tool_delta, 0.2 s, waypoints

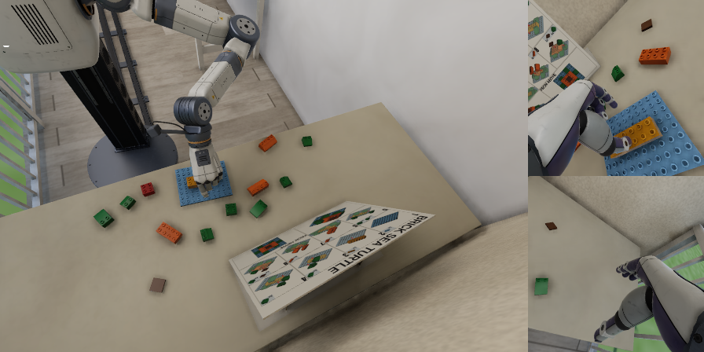R -504 494 204, 0 100 0, 28 0 -96, 96, tips 15 -12 123, 21 106 124, 4 106 125, -13 107 122, -28 104 102. L -104 686 326, 0 100 0, -30 0 95, 36, tips 15 -12 124, 15 -82 126, 6 -44 71, -10 -40 63, -22 -40 57. Base. Camera 738, 10 88 46, 99 -11 0

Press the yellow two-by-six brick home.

R500500500 L500490508500500500499t500500500i500500500m500501503r500500502l500500502 B500500500
